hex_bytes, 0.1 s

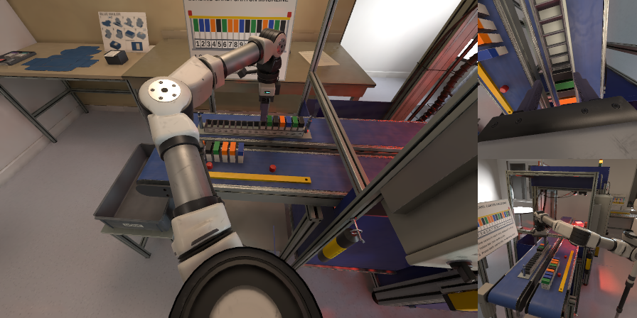R 90 391 581, -1 100 -2, 6 2 100, 62. Base. Camera 1394, 0 75 66, 100 0 0

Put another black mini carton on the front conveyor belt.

7F4816818800800800702800800800
